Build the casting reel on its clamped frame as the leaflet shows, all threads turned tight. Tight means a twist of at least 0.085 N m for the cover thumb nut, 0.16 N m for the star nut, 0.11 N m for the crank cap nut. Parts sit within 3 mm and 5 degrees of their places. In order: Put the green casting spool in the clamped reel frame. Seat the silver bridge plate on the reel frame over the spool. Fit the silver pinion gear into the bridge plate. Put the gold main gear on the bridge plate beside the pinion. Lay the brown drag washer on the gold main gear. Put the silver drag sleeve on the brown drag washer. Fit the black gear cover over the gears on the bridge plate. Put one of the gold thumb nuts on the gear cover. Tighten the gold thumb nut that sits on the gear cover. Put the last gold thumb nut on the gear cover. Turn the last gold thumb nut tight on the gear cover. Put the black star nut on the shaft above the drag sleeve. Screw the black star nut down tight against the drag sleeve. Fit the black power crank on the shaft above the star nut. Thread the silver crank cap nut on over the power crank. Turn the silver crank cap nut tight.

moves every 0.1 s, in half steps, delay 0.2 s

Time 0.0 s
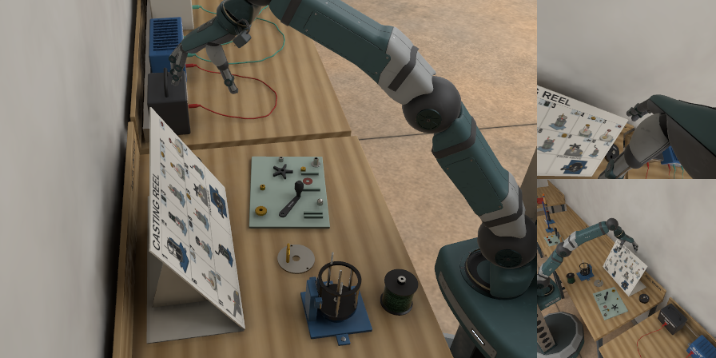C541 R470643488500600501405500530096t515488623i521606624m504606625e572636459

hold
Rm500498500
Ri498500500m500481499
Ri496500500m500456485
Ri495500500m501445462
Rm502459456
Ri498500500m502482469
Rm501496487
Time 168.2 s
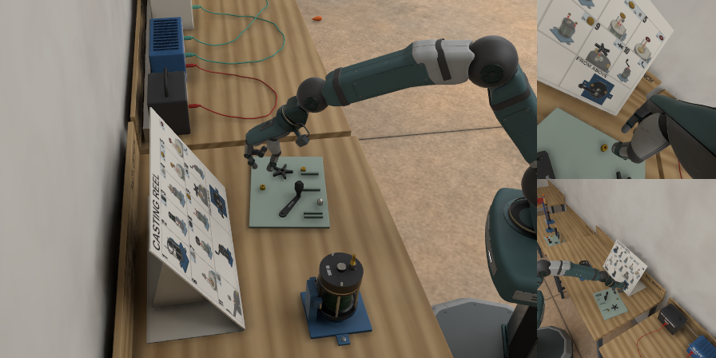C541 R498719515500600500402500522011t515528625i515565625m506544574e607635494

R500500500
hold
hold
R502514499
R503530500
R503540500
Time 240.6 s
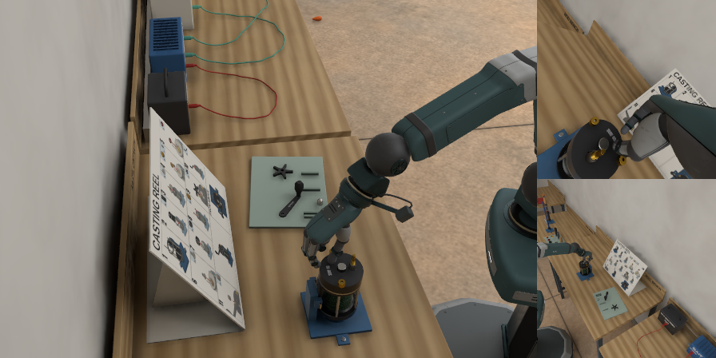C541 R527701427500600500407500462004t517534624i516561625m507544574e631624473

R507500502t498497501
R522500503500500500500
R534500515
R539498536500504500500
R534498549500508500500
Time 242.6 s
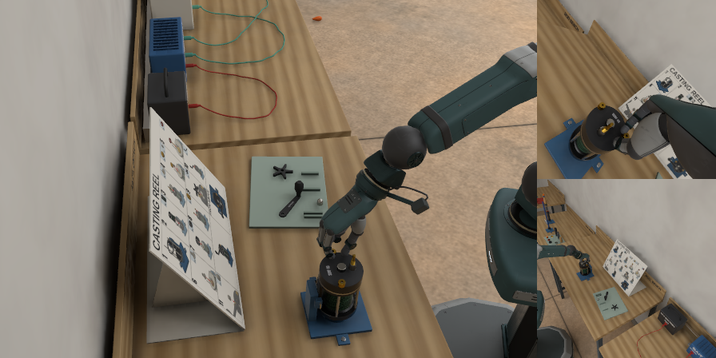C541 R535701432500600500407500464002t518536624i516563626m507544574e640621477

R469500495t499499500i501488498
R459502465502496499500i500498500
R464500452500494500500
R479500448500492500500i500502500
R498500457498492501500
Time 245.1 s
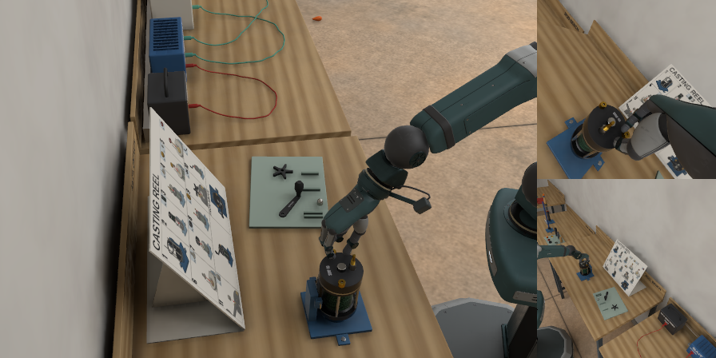C541 R536701432500600500407500464005t517535624i516566626m507544574e640621477

R501500519500504500500i499493499
R505500541500508500500
R499502546502508499500i499490498
R484502529i501482496
R468500491
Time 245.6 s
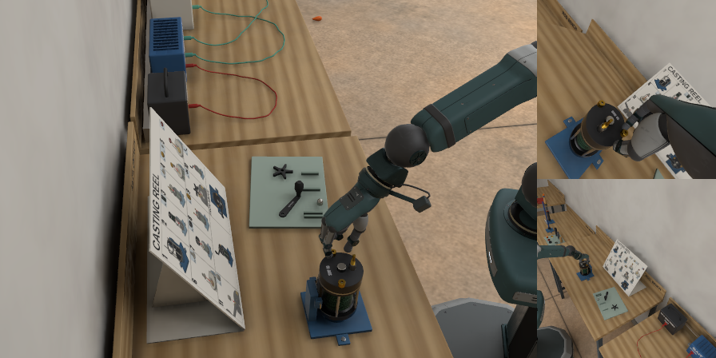C541 R536701435499600500406499466012t515532625i514574628m507544574e641621478

R459502465500496500500i500501500
R465500453500494500500i499505501
R479500448500492500500
R496500458498492501500
R515500474t511515498
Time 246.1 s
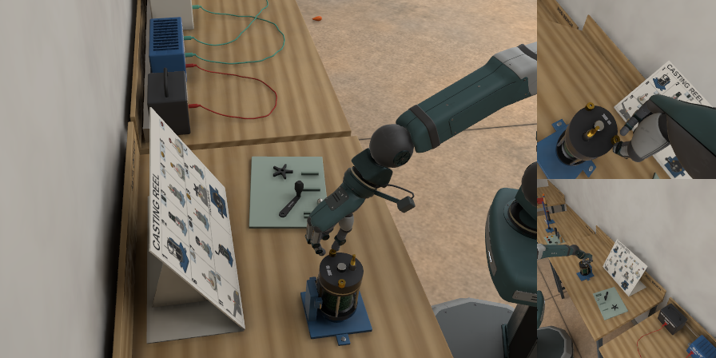C541 R529701433501600500406501466010t511526625i516559625m507544574e634623475

R530500503t509520497
R539500536500504500500t503508498
R535498551500508500500t499500500
R522500553500510500500t498497501
R502502546502508499500
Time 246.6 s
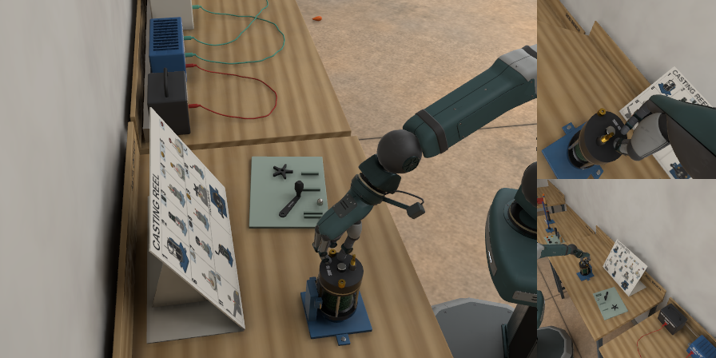C541 R534701431500600500407500463002t517535623i515561625m507544574e637622476

R484502529i500485498
R468500494i501490498
R458502464500496500500i500498500
R464500452500492500500i500501500
R481500447500492500500
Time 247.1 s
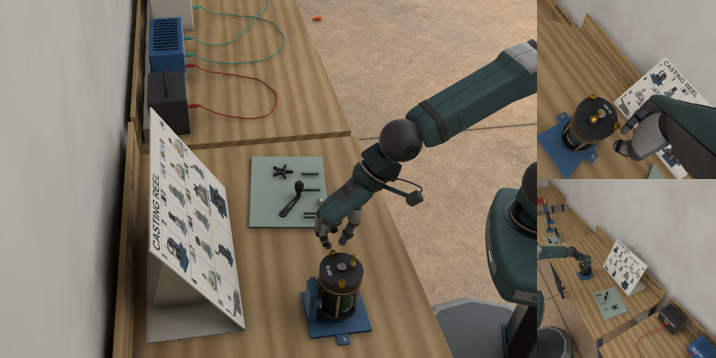C541 R532701437500600500405500468005t515532624i516560625m507544574e638621477

R498500457498494501500i500501500
R517500475498496501500t512514499
R530498503t512520497
R541500535500504500500t505509498
R535498551500508500500t500501500
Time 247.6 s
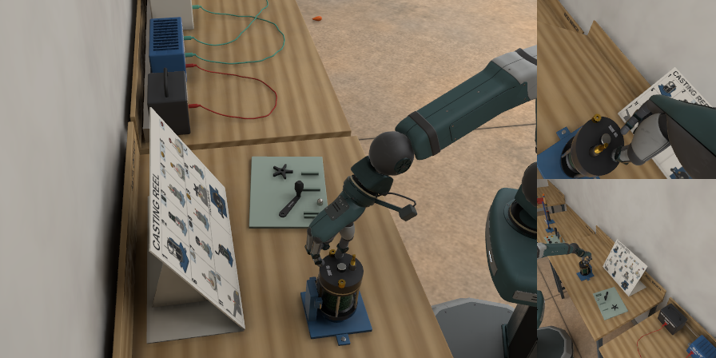C541 R529701427500600500407500463011t513526625i516561625m507544574e633623474

R519500553500510500500t497497501
R501502544502508499500
R484502532502506499500i500486498
R470500497500502500500i501487498
R459502465502496499500i500497499
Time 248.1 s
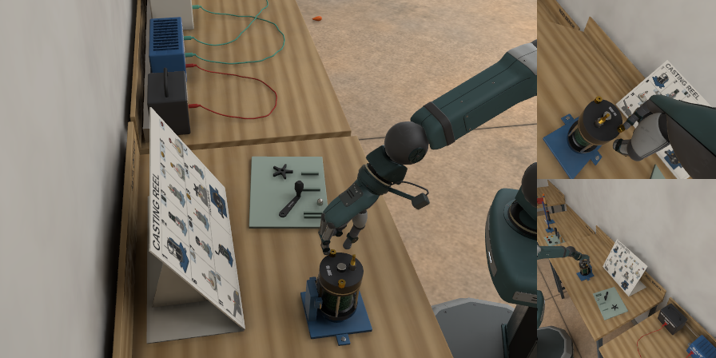C541 R535701437500600500405500468009t516533624i515570627m507544574e641621478

R464500452500492500500i500501500
R479500448500492500500
R499500471
R518504514498502501500t513513499
R523502535498506501500t515517498
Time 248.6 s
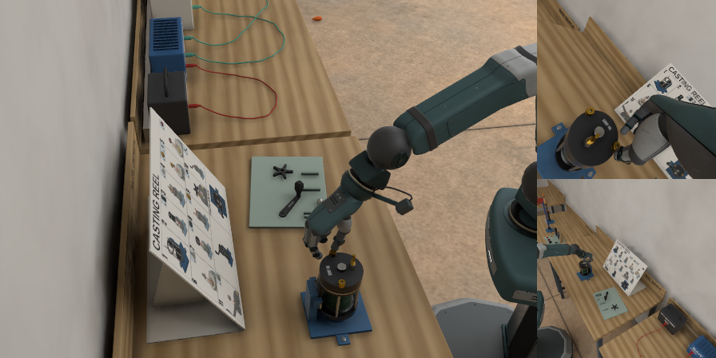C541 R528701431501600500407501464016t505521625i516561625m507544574e632623474

R515500524t513515498
R503500508500502500500
Rt500501500
Rt498500500
Rt497499500
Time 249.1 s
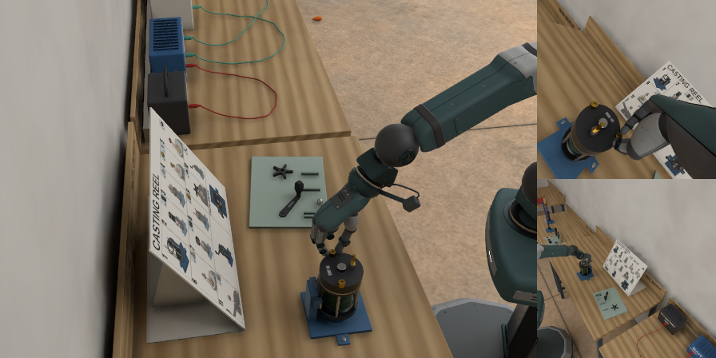C541 R532701434500600500406500466002t519535624i516561625m507544574e637622476

hold
Rt498499500
Rt498499500
hold
Rt499499500
R512500513500502500500
R534502532500504500500
R529502536500506500500
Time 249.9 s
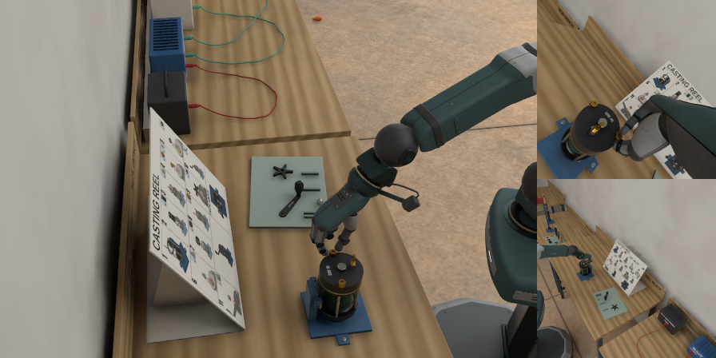C541 R531701434500600500406500466005t515533624i516561625m507544574e637622476

R498500517
R465500486500500500500
R453502460500494500500
R460500445500492500500
R474500442500490500500
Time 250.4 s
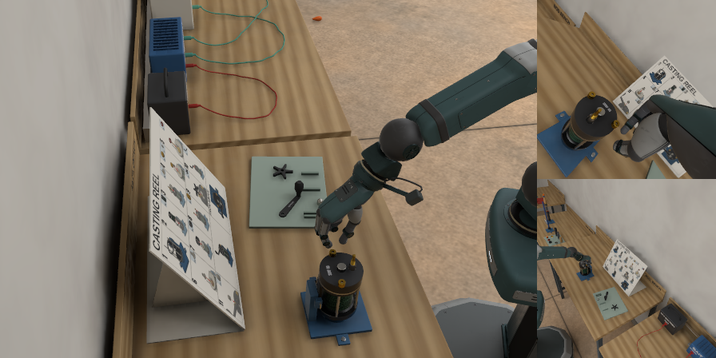C541 R534701439500600500405500469005t515532624i516562625m507544574e639621477

R497500452498492501500t506506500
R520500473498494501500t514513500
R537500500498500501500t522518500
R547502530498504501500t522522499
R543502558500508500500t513514497
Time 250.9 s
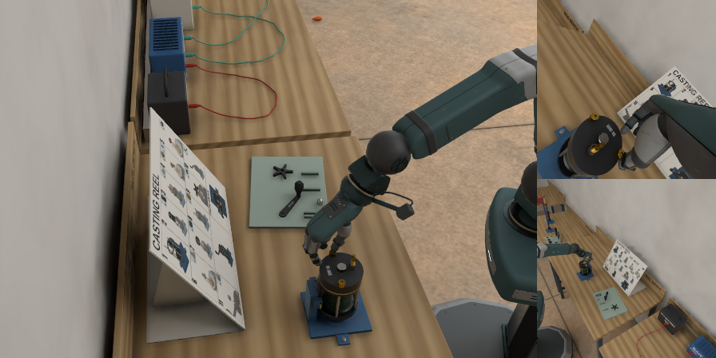C541 R529701428500600500407501462020t498518624i515563626m507544574e633623474

R533500568499512498500t504503499
R507502557500512497500t497495501
R476504548500510497500t493493502i496488498
R449504523500506497500i495481496
R436504490502500499500t497497500i494479495
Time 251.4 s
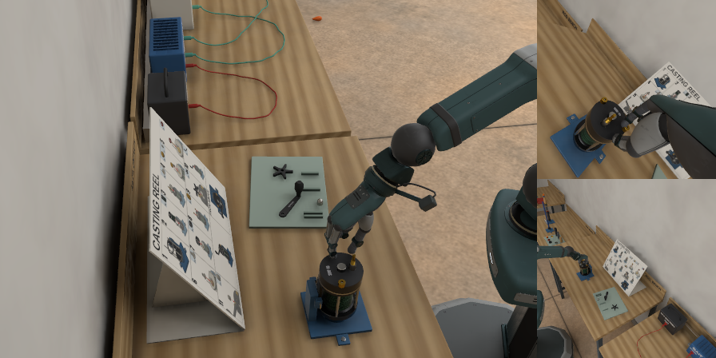C541 R538701435499600500406499467007t521538623i521577628m507544574e643620478

R447500452500494500500i499491498
R470500433500490500500i499501501
R496498448498490501500i499505502
R523500471t515513500
R546500501t523519500i500502500
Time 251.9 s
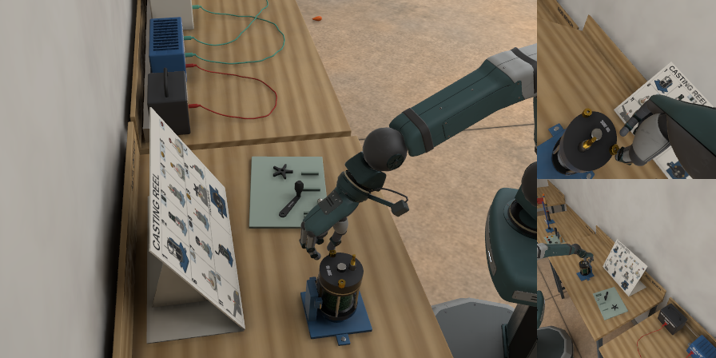C541 R526701430501600500407501464015t502521624i516558625m507544574e631624474

R559508536500506500500t526519500
R544510549498508501500t515510499
R521500539500506500500t501499500
R504502529500506497500t496495501
R502502536500508497500t494494501
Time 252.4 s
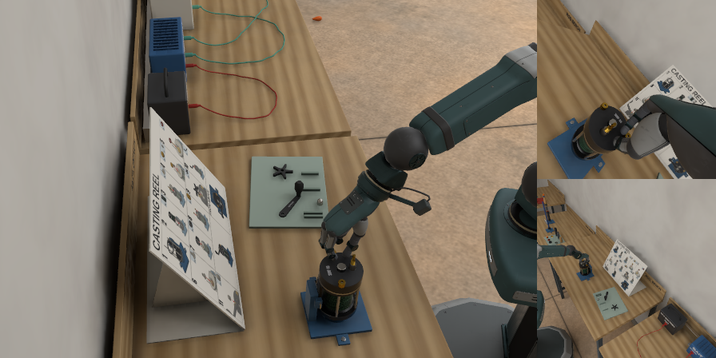C541 R536701432499600500407499464001t520538623i516564626m507544574e640621477

R501504544i498493498
R493504545500508500500i497489497
R483504545i495485496
R477504542i494483496
R469504538i494483496
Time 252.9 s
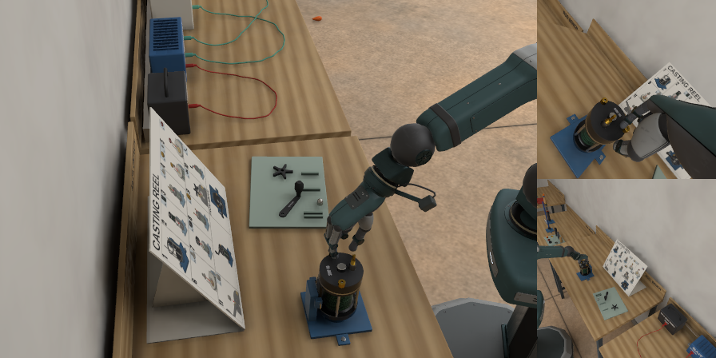C541 R538701434499600499406499466011t515532624i521572627m507544574e643620478

R462504533i494484495
R459502528500506497500i495487495
R458500521500504497500
R458500514500502500500i496496498
R464500505500500503500t501503500i495501501
